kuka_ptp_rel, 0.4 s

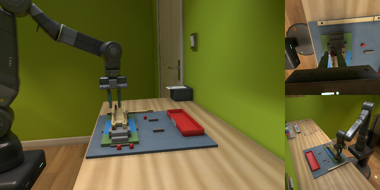R joints -20 24 89 0 67 -70, 495 89 932, 0 0 -100, 100 0 0, 25. Torso joints 348. Base. Camera 529 -765 1148, 10 97 -21, 99 -11 -4

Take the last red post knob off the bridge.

PTP_REL {A1 0.08, A2 -0.16, A3 -0.22, A4 0.00, A5 0.37, A6 -0.09}
GRIP(0.2)
